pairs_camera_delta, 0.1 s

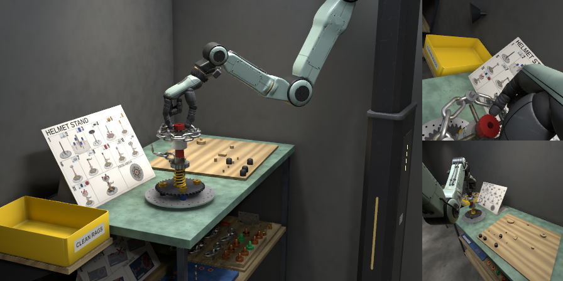R -107 -55 2034, -2 98 19, -98 2 -18, 23, tips 18 27 148, 20 84 150, 8 54 77, -13 51 69. Camera 763, 0 -96 -27

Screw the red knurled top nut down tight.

position x=-1 y=+0 z=+0 rotation rx=-0.5 ry=-18.0 rz=-5.1 grip=+1 thumb thumb_x=+0 thumb_y=+0 thumb_z=+0 index index_x=-1 index_y=+1 index_z=+0 middle middle_x=+0 middle_y=+0 middle_z=+7 ring ring_x=+0 ring_y=-1 ring_z=+6
